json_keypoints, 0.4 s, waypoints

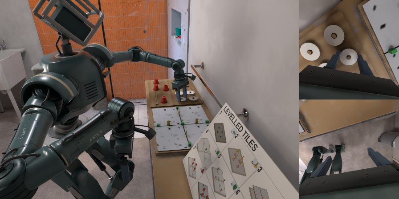R 319 -286 129, -1 0 -100, 16 -99 0, 110. L 490 388 31, 12 -7 -99, -55 -83 -1, 53. Base. Camera 494 -786 635, -16 87 -46, 99 15 -5
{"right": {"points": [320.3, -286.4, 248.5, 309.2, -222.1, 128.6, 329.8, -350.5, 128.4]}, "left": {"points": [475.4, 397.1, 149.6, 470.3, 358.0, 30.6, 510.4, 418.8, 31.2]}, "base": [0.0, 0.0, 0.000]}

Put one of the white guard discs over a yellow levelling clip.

{"left": {"points": [476.2, 393.2, 185.7, 473.8, 358.3, 66.7, 508.5, 410.7, 67.3]}, "base": [0.0, -0.1, 0.000]}
